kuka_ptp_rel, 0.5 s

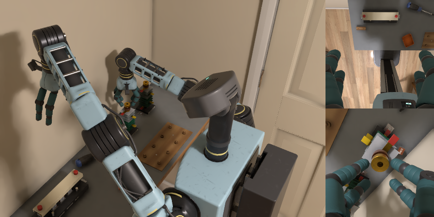R joints 68 32 -41 51 50 -104 -32, 610 -364 162, 2 -3 -100, 80 60 0, 31, tips 18 -23 131, 19 24 131, -19 23 131, -19 -23 131. L joints 144 2 -138 40 -26 111 -65, 505 119 514, 0 0 -100, 0 -100 0, 112, tips 19 66 131, 19 -66 131, -19 -66 131, -19 66 131. Torso joints 706. Base. Camera -214 786 1302, 38 -67 -64, -86 -51 3

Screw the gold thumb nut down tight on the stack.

R: PTP_REL {A1 2.94, A2 0.80, A3 -7.70, A4 -0.29, A5 7.99, A6 2.64, A7 -56.71}
R: GRIP(30.7)
L: PTP_REL {A1 -0.07, A2 -0.12, A3 0.00, A4 -0.36, A5 -0.01, A6 0.21, A7 -0.08}
